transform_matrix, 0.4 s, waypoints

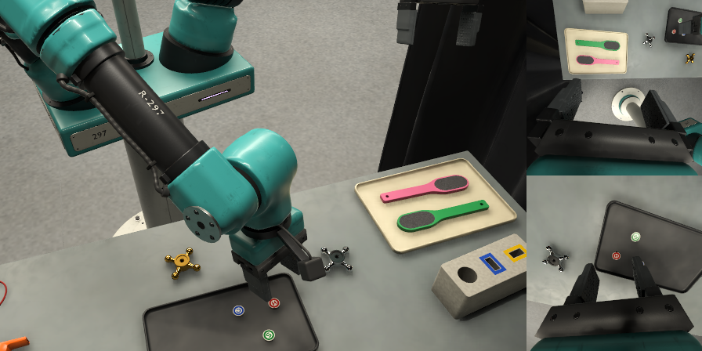R 719 -64 80, 21 4 -98, 22 -98 1, 54. L 595 312 292, 36 -26 -89, -38 -92 11, 94. Camera 1054 -289 681, -61 37 -70, 52 85 0
right matrix: 0.953 0.221 0.206 0.719 0.217 -0.975 0.039 -0.064 0.209 0.007 -0.978 0.080; gripper: 0.054
left matrix: 0.849 -0.382 0.365 0.595 -0.300 -0.917 -0.263 0.312 0.435 0.114 -0.893 0.292; gripper: 0.094

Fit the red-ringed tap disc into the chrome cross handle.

right matrix: 0.959 0.204 0.199 0.721 0.200 -0.979 0.040 -0.063 0.203 0.001 -0.979 0.072
